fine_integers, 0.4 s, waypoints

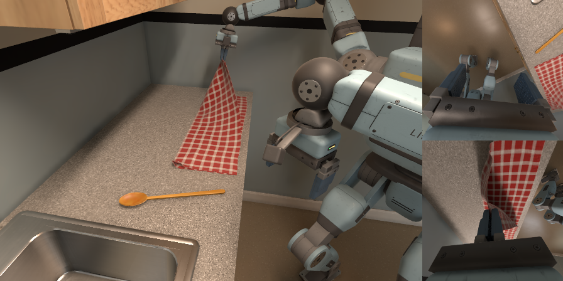R 197 -830 1145, 18 -2 -98, -79 59 -16, 3. L 582 -93 1152, 0 0 -100, 0 -100 0, 94. Camera 915 103 1456, -48 -68 -56, -82 57 2
19700,-82963,114508,-13478,26605,-1493,261,58199,-9307,115246,31411,-8,4,9400

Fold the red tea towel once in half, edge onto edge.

22919,-88634,113072,-9964,27248,-1679,0,58225,-9369,115211,31417,-10,-5,9400
